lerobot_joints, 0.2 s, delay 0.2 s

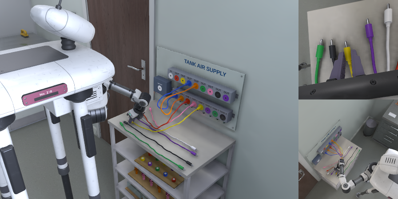R joints -72 96 112 124 -66 -95 -149, 604 204 16, -4 51 -86, 100 8 0, 14. Torso joints 657. Base. Camera -256 -932 924, 59 66 -47, 75 -66 0
{"j1.pos": -72.2, "j2.pos": 96.3, "j3.pos": 111.8, "j4.pos": 124.4, "j5.pos": -66.2, "j6.pos": -94.8, "j7.pos": -149.4, "grip.pos": 13, "t1.pos": 657.2, "forward.pos": 0.0, "left.pos": 0.0, "turn_left.pos": 0.0}

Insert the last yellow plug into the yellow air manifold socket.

{"j1.pos": -72.0, "j2.pos": 96.9, "j3.pos": 110.5, "j4.pos": 124.9, "j5.pos": -67.5, "j6.pos": -95.7, "j7.pos": -149.6, "grip.pos": 0, "t1.pos": 657.3, "forward.pos": 0.0, "left.pos": 0.0, "turn_left.pos": 0.0}
